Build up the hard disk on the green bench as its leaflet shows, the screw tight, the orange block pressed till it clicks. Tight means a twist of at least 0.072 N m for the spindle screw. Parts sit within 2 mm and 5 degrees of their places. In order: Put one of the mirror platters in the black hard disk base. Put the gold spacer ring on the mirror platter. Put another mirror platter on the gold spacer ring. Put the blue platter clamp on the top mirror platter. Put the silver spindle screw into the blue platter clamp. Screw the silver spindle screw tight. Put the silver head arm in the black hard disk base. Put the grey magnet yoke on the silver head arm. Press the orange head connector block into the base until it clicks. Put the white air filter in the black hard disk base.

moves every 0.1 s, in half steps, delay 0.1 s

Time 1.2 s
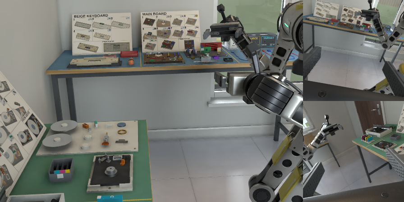C520 R563559576465507407407509536110e629609615 L555566465495510599600503505110e621594417

hold
B500500504
B500500514
B500500528
L501500498 B500500542
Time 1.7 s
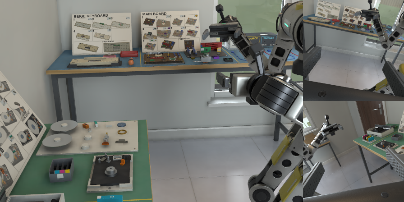C520 R560559573469507405406509532110e625609614 L557566462491510599600503509110e625594417

R499500497 B500500554
B500500563
B500500569
B500500572
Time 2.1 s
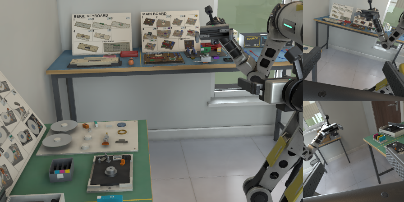C520 R553559560484507402402509517110e613609612 L568566451475510596597503524110e639594417

B500500573
B500500570
B500500565
B500500556
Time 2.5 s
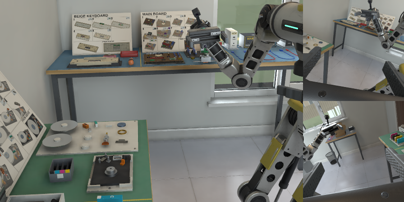C520 R547559540508507401401509493110e590609604 L587566437453510588588503547110e667594422

B500500545
B500500533
R499500502 B500500519
B502500508
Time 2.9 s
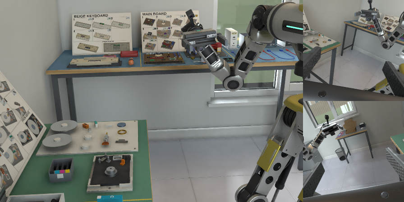C520 R545559531518507402402509482110e582609599 L596566432444510582583503556110e677594426

R499500502 L497500501 B511500508
B525500517
R496502498 B540501527
L499502497 B550502535
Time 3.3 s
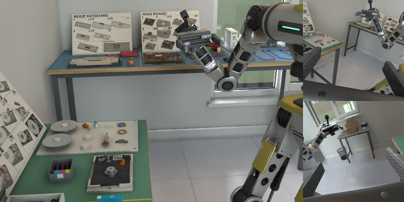C520 R538559526522507403403509479110e575609596 L592565429441510580581504559110e675594425

B556502540
B558502541
B557502539
B550502535
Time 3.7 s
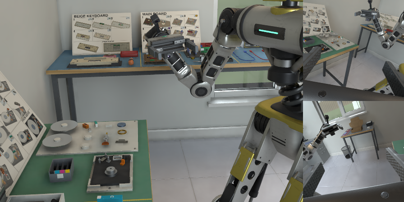C520 R516559505533507406406509467110e545609580 L581566415432510573573503568110e664594422

B540501528
B526501519
L501498503 B512500509
L501498503
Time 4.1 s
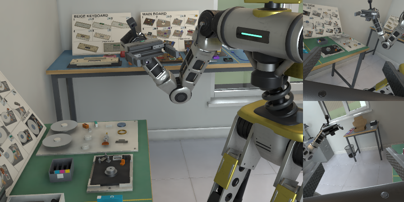C520 R502560490540507409409509460110e524609565 L574566406427510567568503573110e656594418

hold
hold
hold
hold
hold
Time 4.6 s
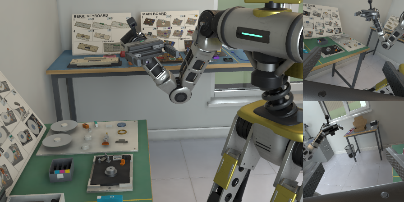C520 R503559490540507409409509460110e523609565 L575566406427510567568503573110e656594418

R482510501506506501500
R464520502513512499500
R446530503520518498500
R434538502525522498500
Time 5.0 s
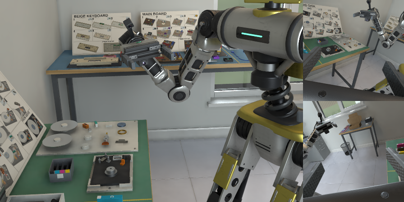C520 R498562491535513407406512467110e522608567 L575566406427510567568503573110e656594418

R429540503527522498500
R429540504527524498500
R429540504527524498500
R430540505527524498500
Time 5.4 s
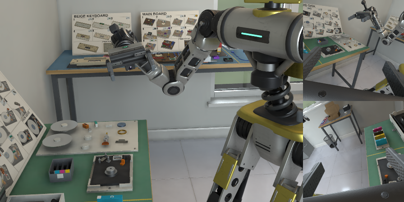C520 R480572492517533407402519489110e516602573 L575566406427510567568503573110e655594418

R430542505527524498500e476480510
R430542507527524498500e476480505
R430540507527524498500
R430538507527524498500
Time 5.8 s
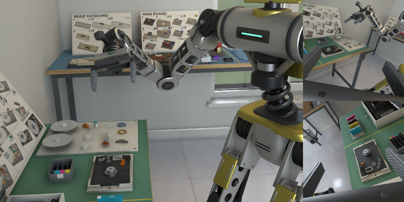C520 R467580493504549413403521508110e511598574 L575565406427510567568504573110e656594418

R429538509525524498500
R431540510525524498500
R431540510527524498500
R431538510527524498500
